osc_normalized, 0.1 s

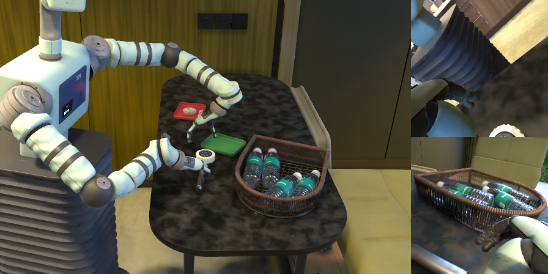R 476 97 89, -9 57 -82, 99 16 0, 58, tips 12 4 105, 18 75 105, 4 75 105. L 451 304 110, 0 1 -100, 87 49 0, 81, tips 13 10 103, 18 -88 104, 3 -89 106. Base. Camera 837 -1365 1041, -19 86 -48, 97 23 3

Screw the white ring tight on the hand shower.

[-0.044, -0.045, 0.079, 0.000, 0.000, 0.000, -1.00, 0.000, -0.015, -0.005, 0.000, 0.000, 0.000, -0.001, 0.022, 0.000, -0.048, 0.044, 0.042, 0.000, 0.000, 0.000, -1.00, 0.000, 0.000, 0.000, 0.000, 0.000, 0.000, 0.000, 0.000, 0.000, 0.000, 0.000, 0.000]
